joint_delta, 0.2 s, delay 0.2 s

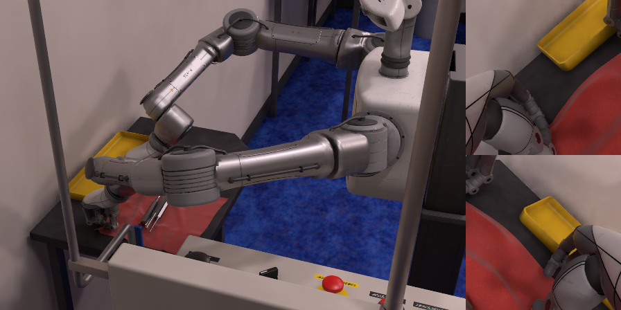R joints 94 24 -98 75 -116 52 -103, 687 71 4, 0 0 -100, 99 16 0, 19, tips 16 26 122, 17 76 123, 6 47 80, -11 44 71. L joints 83 62 -99 85 -108 34 -135, 707 251 2, 0 0 -100, -98 19 0, 0, tips 19 -45 121, 20 -57 122, 7 -49 68, -11 -46 60. Torso joints 630. Base. Camera 49 1444 1067, 22 -81 -54, -96 -26 1

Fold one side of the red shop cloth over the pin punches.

R500501499506497502506481t501518495i503483494m500500497r500500498 L500500500499500500500500t502479490i503518489m500500500r500501500
